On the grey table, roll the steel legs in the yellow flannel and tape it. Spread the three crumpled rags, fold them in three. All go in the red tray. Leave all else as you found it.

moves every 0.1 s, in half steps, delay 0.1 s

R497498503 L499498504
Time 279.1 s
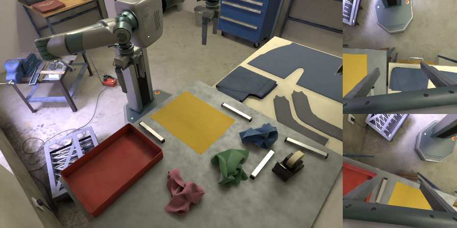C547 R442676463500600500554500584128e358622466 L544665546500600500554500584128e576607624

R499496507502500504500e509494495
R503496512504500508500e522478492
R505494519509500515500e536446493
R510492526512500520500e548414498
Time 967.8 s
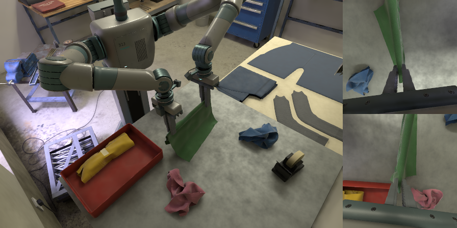C547 R487692399509599491570488430012e399604393 L528692439509599491430512570013e561591512

R468506533508500506500 L467504532507500508500
R477508522508500506500 L477508522507500508500
R488512511507498508500 L487512513506500505500
R499514502505500507500 L499516502506500505500
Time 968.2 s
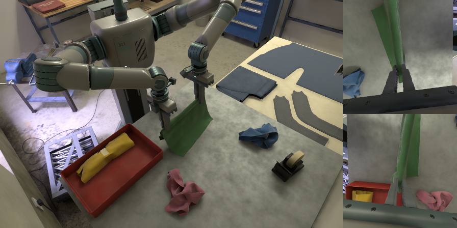C547 R481694405505600496571494429012e397605392 L522693445504600496429506570013e562592513

R508518493505500507500 L508518493506500505500
R516518487503500505500 L516520487505500507500
R521518481505500504500 L519518482
R522516479503500503500 L522516479502500504500
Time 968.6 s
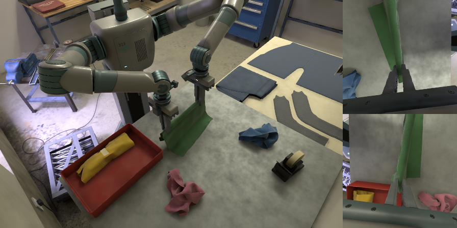C547 R482697404501600499571499429012e401608392 L523697444501600499429501571013e563596511

R522516479 L522514479502500501500
R519514479 L522514479
R518514481 L519514482
R515514484e522512502 L515514484e498512486
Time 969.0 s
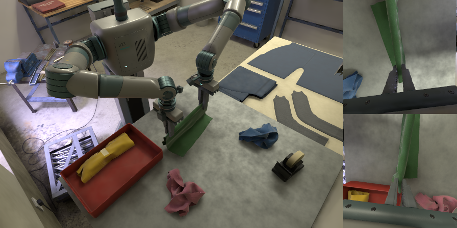C547 R486699400500600501571501429012e404610392 L526699440500600500429500571013e564599509

R513514487 L512514489
R509516492 L508516491
R504518495 L505520497
R500522500 L501522498
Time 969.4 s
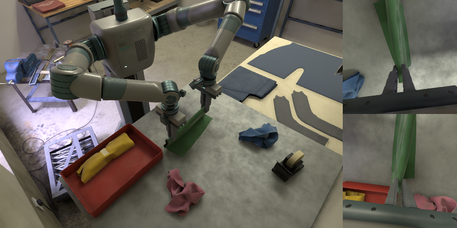C547 R488702398500600501571501429012e406612392 L529702438500600500429500571013e564600508

R497524503 L497524503
R496526505 L495524503
R495522506 L493522505
R493516505 L495518506
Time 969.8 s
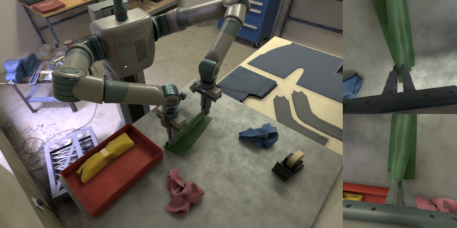C547 R488706398500600501571500429012e407614391 L529706438500600500429500571013e564603506

R495510503
R497504503
L499500502
hold
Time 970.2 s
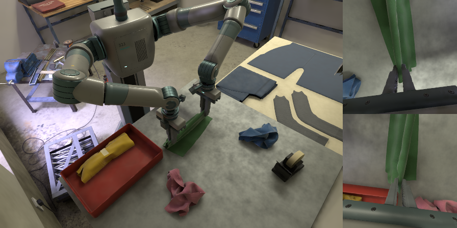C547 R488709398500600500571500429012e407615391 L529709438500600500429500571013e565604506

R499498502
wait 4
R500498503
hold
hold
hold
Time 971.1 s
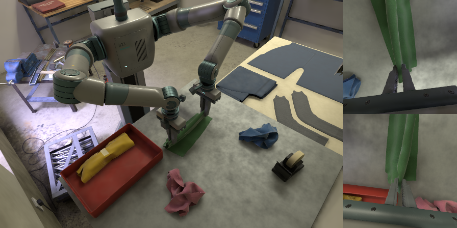C547 R488709398500600500571500429012e407615391 L529709438500600500429500571013e565604506

hold
R493500505 L495500506
R490502510 L490502510
R483506517 L483506517
R480508522 L478508521
R476510524 L476510524
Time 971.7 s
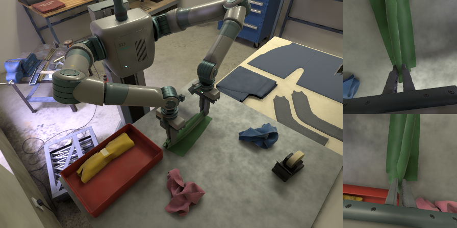C547 R487710400500600500571500429012e406615390 L527710440500600500429500570013e565604506

R474510526 L474510526
R474512526 L472512529e498498496
R473512527 L471512530e497498495
R474512526499498502500 L469514532
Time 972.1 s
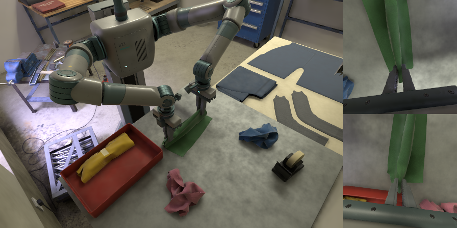C547 R483712404500600500571500429012e403615390 L523712444500600500429500571013e564603506

R473514527 L468514531500498500500e505516497
R473514527500496500500 L467514532500496500500e513528500
R473514527500496500500 L467514532e513528500
R473514527500496500500e491502498 L468514533500496500500
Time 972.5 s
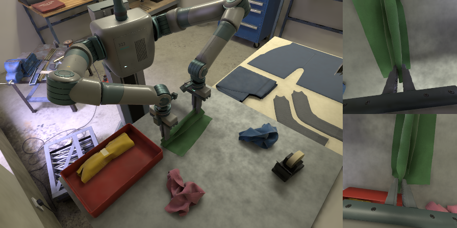C547 R479714408500600500572500430012e402616389 L518714448500600500428500570013e565604506

R473514527500496500500e496500499 L468514531500496500500
R474512526500496500500 L468514531502496501500
R476512524500496500500 L468514531502496501500
R477512522500496500500 L472512529500496500500
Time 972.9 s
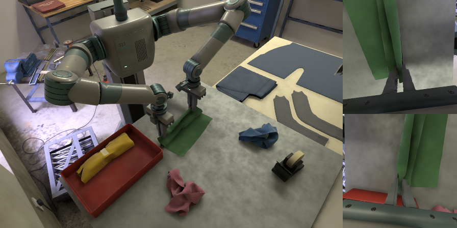C547 R475716412500600500573500432012e400615389 L513716453500600500427500568013e565606505

R478512521500496500500 L473512527500496500500
R482510519 L476510524
R485508516 L479508519500498500500
R490504510502498501500 L487504513500498500500
